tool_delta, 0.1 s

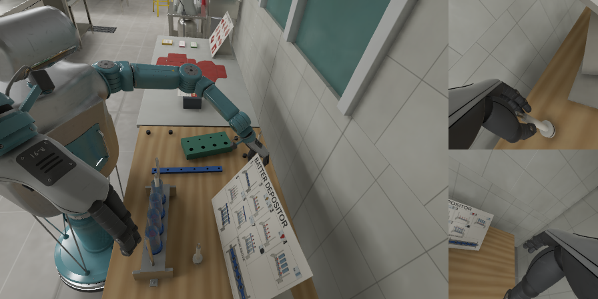R -141 314 168, 0 100 0, 91 0 -41, 96, tips 15 -12 123, 21 106 124, 4 106 125. L 222 760 715, 0 100 0, -97 0 24, 20, tips 15 -29 124, 24 -64 126, 7 -63 126. Base. Camera 856, 8 69 72, 99 -11 0

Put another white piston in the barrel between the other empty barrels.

R500500500 L500500502500500500491t500495500i500506500m500506500 B500500500
